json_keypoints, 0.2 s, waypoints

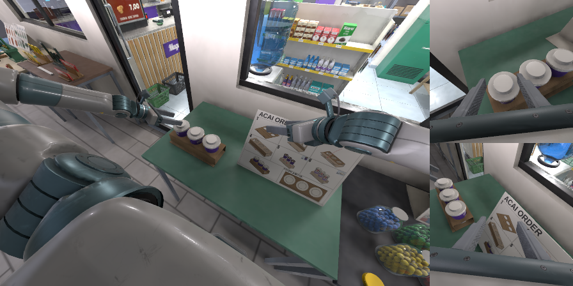R 569 46 302, 51 57 -64, 76 -66 1, 72. L 498 524 170, 72 -26 -64, -34 -94 0, 72. Base. Head 32 50. Camera 119 44 670, 54 34 -77, 53 -85 0
{"right": {"points": [508.6, -22.9, 378.8, 534.5, 76.3, 301.2, 604.1, 15.8, 301.9]}, "left": {"points": [411.2, 554.7, 247.4, 482.0, 480.4, 169.9, 513.1, 567.2, 170.0]}, "base": [0.0, 0.0, 0.000], "head": [0.561, 0.878]}

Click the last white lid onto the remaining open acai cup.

{"right": {"points": [509.6, -22.5, 378.0, 535.8, 76.5, 300.2, 605.0, 15.7, 300.8]}, "left": {"points": [366.9, 570.5, 342.2, 437.4, 495.7, 265.0, 468.7, 582.5, 264.6]}, "base": [0.0, -0.2, 0.000], "head": [0.560, 0.878]}
